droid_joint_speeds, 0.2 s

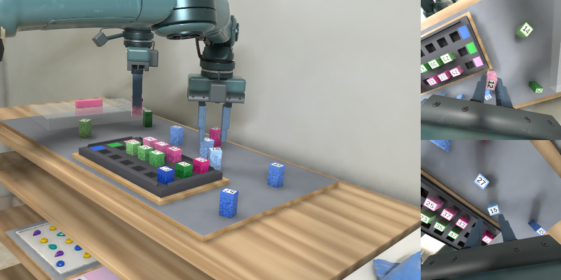R joints 93 2 -105 56 -78 79 -13, 552 7 89, -1 0 -100, 92 -40 -1, 34. L joints 104 46 -109 101 98 -79 33, 468 215 124, 0 0 -100, 34 94 0, 20. Torso joints 362. Base. Camera 83 -792 358, 48 83 -29, 87 -49 6

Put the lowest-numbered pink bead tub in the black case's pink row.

[-0.15, -0.23, 0.00, -0.47, -0.02, -0.01, -0.47, 0.70, -0.06, -0.22, 0.09, 0.12, -0.04, -0.01, -1.40, 0.91, 0.003, 0.000, 0.000, 0.00]
